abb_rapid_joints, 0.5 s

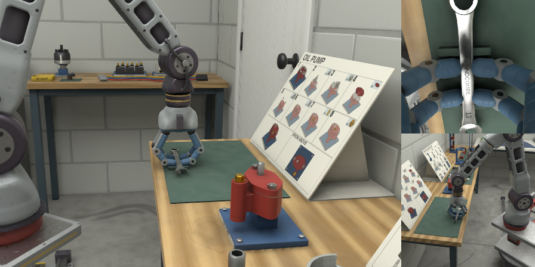R joints 40 12 129 1 39 15, 627 -253 0, 1 0 -100, 57 -82 0, 8, tips 19 -13 130, 18 11 130, -18 12 129, -18 -13 130. Torso joints 231. Camera -215 -723 343, 87 42 -26, 44 -90 2
MoveAbsJ [39.7,11.7,128.7,0.6,39.2,14.8], vmax, fine, tool0;
g_MoveTo 8.2;
Set_thumb [19.0,-13.1,129.7];
Set_index [18.4,11.1,129.9];
Set_middle [-18.4,11.5,129.3];
Set_ring [-18.4,-13.0,129.6];
Set_torso [230.6];

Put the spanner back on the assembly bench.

MoveAbsJ [39.7,11.7,128.6,0.6,39.3,14.8], vmax, fine, tool0;
g_MoveTo 11.3;
Set_thumb [19.0,-14.1,129.8];
Set_index [18.4,13.3,129.6];
Set_middle [-18.4,12.8,129.5];
Set_ring [-18.4,-15.0,129.3];
